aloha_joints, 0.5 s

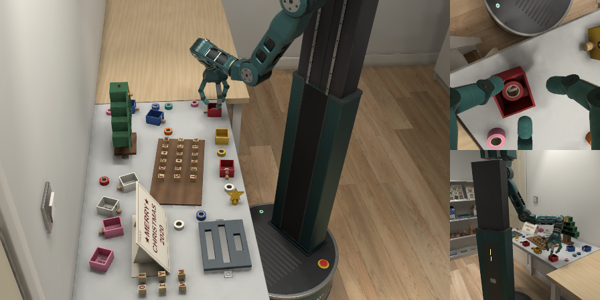R joints 84 19 73 -34 -101 -97, 77 -366 66, 9 20 -98, 99 9 11, 56, tips 0 -36 153, 31 18 152, -31 18 153. Torso joints 782. Base. Camera 1169 900 1228, -51 -56 -64, -76 65 4
[1.460, 0.335, 1.270, -0.593, -1.756, -1.694, 0.38, 0.000, -0.036, 0.153, 0.031, 0.018, 0.152, -0.031, 0.018, 0.153, 0.782, 0.000, 0.000, 0.000]

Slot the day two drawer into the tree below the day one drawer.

[1.519, 0.450, 1.076, -0.491, -1.861, -1.562, 0.46, 0.000, -0.043, 0.153, 0.037, 0.022, 0.152, -0.037, 0.022, 0.153, 0.782, 0.000, 0.000, 0.000]
